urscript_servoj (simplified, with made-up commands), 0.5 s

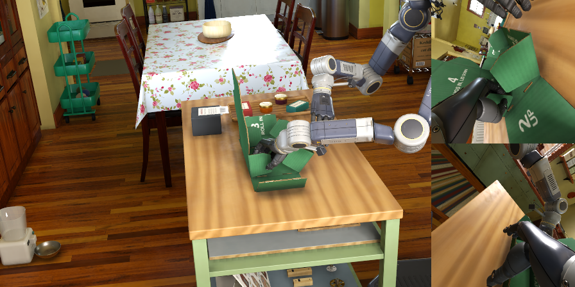R joints 26 35 -60 95 53 -78 -52, 447 8 73, 22 0 -98, -2 100 0, 96, tips 15 -12 123, 22 105 124, 4 106 125, -12 106 121, -29 104 102. L joints 31 51 -57 51 87 -57 -101, 646 135 29, 46 -11 -88, -3 99 -15, 0, tips 21 -55 115, 23 -65 125, 4 -70 125, -12 -71 122, -28 -73 109. Torso joints 666. Base. Camera 778 1797 866, 1 -91 -40, -100 2 -7
right: servoj([0.4510, 0.6112, -1.0475, 1.6645, 0.9195, -1.3607, -0.8995])
right: rq_move(0)
right: set_thumb([0.015, -0.012, 0.123])
right: set_index([0.022, 0.105, 0.124])
right: set_middle([0.004, 0.106, 0.125])
right: set_ring([-0.012, 0.106, 0.121])
right: set_little([-0.029, 0.104, 0.102])
left: servoj([0.5358, 0.8827, -0.9973, 0.8966, 1.5168, -0.9883, -1.7678])
left: rq_move(255)
left: set_thumb([0.021, -0.055, 0.115])
left: set_index([0.023, -0.065, 0.125])
left: set_middle([0.004, -0.070, 0.125])
left: set_ring([-0.012, -0.071, 0.122])
left: set_little([-0.028, -0.073, 0.109])
set_torso([0.666])
set_base([0.000, 0.000, 0.0000])

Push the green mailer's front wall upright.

right: servoj([0.4105, 0.6197, -1.0351, 1.5002, 0.9428, -1.2670, -1.0012])
right: set_index([0.022, 0.106, 0.124])
right: set_middle([0.005, 0.105, 0.126])
right: set_little([-0.028, 0.104, 0.102])
left: servoj([0.5553, 0.8681, -1.0265, 0.9183, 1.5263, -0.9546, -1.7808])
left: set_thumb([0.023, -0.070, 0.105])
left: set_index([0.021, -0.045, 0.117])
left: set_little([-0.027, -0.074, 0.109])
